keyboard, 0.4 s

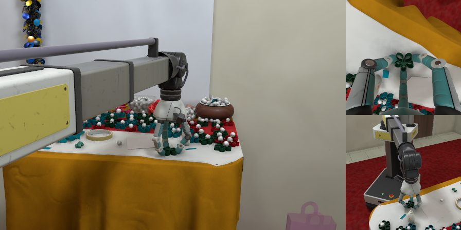R -2 357 988, 0 100 0, -98 0 21, 38, tips 0 -25 147, 25 15 146, -24 14 146. Camera 1142, 1 25 97, 100 -2 0

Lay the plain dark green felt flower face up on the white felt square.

> r29 x15
